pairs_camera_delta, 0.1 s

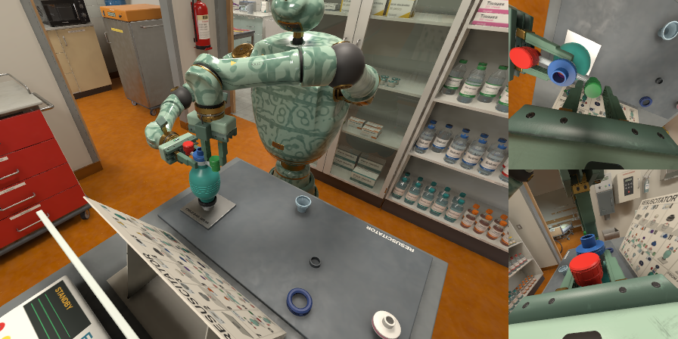R -153 -27 723, 76 40 -50, -64 46 -61, 38. L -102 -30 667, -1 80 60, 89 29 -36, 37. Base. Camera 625, 2 -79 -61

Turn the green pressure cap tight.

R: position x=+0 y=+0 z=+0 rotation rx=+0.0 ry=+0.1 rz=-0.1 grip=-5 | L: position x=+0 y=+0 z=-1 rotation rx=+0.4 ry=-0.2 rz=+0.3 grip=-3 | base forward=+0 left=+0 turn_left=+0.0
